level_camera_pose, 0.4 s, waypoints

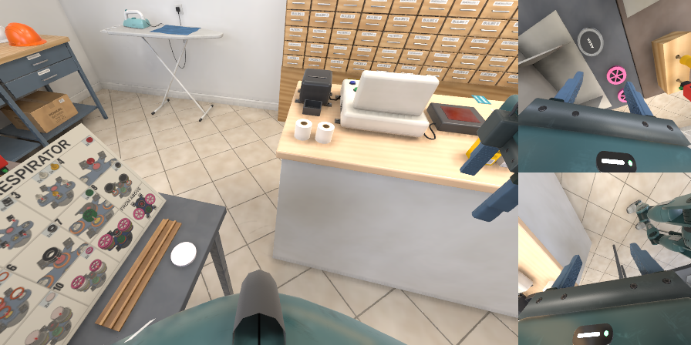R 328 253 224, -1 100 0, -41 -1 -91, 88. L -611 364 271, 0 100 0, -61 0 79, 74. Base. Head 0 45. Camera 569, 0 70 71, 100 0 0
R582563306499600500459499409088 L347591318500600500439500579074 B500500500 E500500

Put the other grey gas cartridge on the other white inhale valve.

L347596315500600500443500582095
